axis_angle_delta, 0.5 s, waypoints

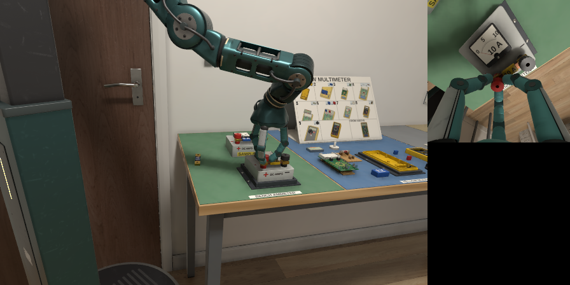R 318 -360 84, 0 0 -100, -33 -94 0, 23, tips 0 -22 153, 15 9 153, -17 10 153. Base. Camera -276 -637 352, 74 58 -34, 62 -78 3

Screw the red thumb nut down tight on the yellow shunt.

position: 0.0 0.1 0.0; rotation: 0.00 -0.01 -1.00 63.7; gripper: 0.4; thumb: 0.0 1.3 -0.5; index: -1.4 -0.8 -0.8; middle: 1.5 -0.9 -0.7
base: 0.0 0.0 0.0
